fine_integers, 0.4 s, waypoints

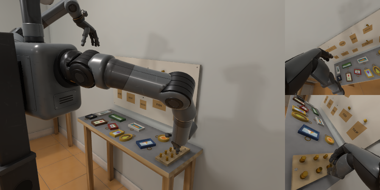R 514 -406 52, 10 4 -99, 88 46 11, 17, tips 17 30 124, 25 63 124, 6 64 125, -13 40 66. L 503 169 585, 0 0 -100, -100 0 0, 96, tips 17 13 122, 29 -106 123, 6 -107 125, -18 -107 121. Base. Camera -380 -667 596, 85 46 -26, 48 -88 2
51412,-40609,5218,15980,26230,1415,1738,1672,2964,12376,2499,6320,12430,560,6384,12458,-1308,3986,6639,50340,16871,58458,22211,-22208,-5,9600,1691,1266,12195,2906,-10597,12349,560,-10689,12459,-1799,-10703,12099,0,0,0

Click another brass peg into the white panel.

51322,-40575,4108,15940,26211,1414,1586,1676,3165,12378,2493,6240,12463,560,6312,12398,-1315,4008,6666,50327,16885,58456,22214,-22210,-3,9600,1691,1266,12195,2906,-10597,12349,560,-10689,12459,-1799,-10703,12099,1,-2,2
